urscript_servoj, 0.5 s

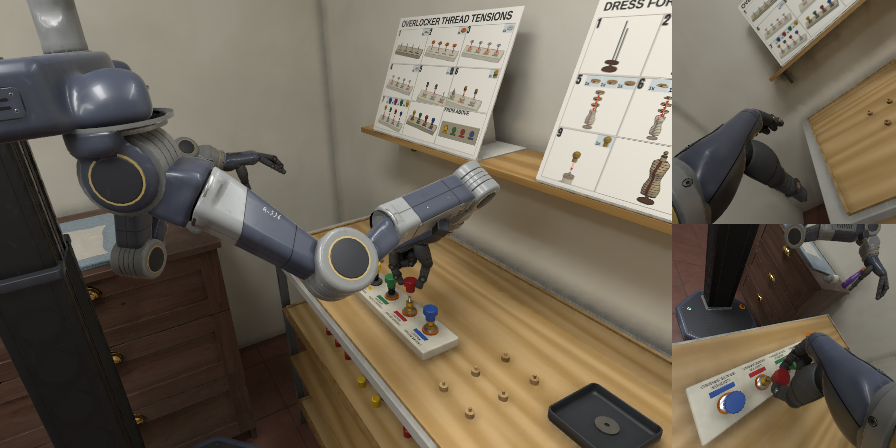R joints 22 59 -46 46 73 -109 -110, 522 -178 111, 0 0 -100, -59 81 0, 13, tips 15 27 124, 15 65 126, 6 45 63, -10 43 56, -22 42 51. L joints 22 -7 30 127 52 -72 -43, 399 351 201, 50 0 -87, -87 0 -50, 96, tips 15 12 123, 21 -106 124, 4 -106 125, -13 -107 122, -28 -104 102. Torso joints 587. Base. Camera 93 -819 589, 36 84 -41, 90 -43 -8
servoj([0.3885, 1.0342, -0.8007, 0.7988, 1.2662, -1.9104, -1.9179]) # right
rq_move(221) # right
set_thumb([0.015, 0.027, 0.124]) # right
set_index([0.015, 0.065, 0.126]) # right
set_middle([0.006, 0.045, 0.063]) # right
set_ring([-0.010, 0.043, 0.056]) # right
set_little([-0.022, 0.042, 0.051]) # right
servoj([0.3852, -0.1206, 0.5184, 2.2229, 0.9010, -1.2609, -0.7527]) # left
rq_move(0) # left
set_thumb([0.015, 0.012, 0.123]) # left
set_index([0.021, -0.106, 0.124]) # left
set_middle([0.004, -0.106, 0.125]) # left
set_ring([-0.013, -0.107, 0.122]) # left
set_little([-0.028, -0.104, 0.102]) # left
set_torso([0.587])
set_base([0.000, 0.000, 0.0000])

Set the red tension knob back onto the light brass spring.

servoj([0.3901, 1.0082, -0.8084, 0.7808, 1.2486, -1.8819, -1.9485]) # right
rq_move(255) # right
set_thumb([0.016, 0.035, 0.122]) # right
set_index([0.016, 0.056, 0.124]) # right
set_little([-0.021, 0.041, 0.052]) # right
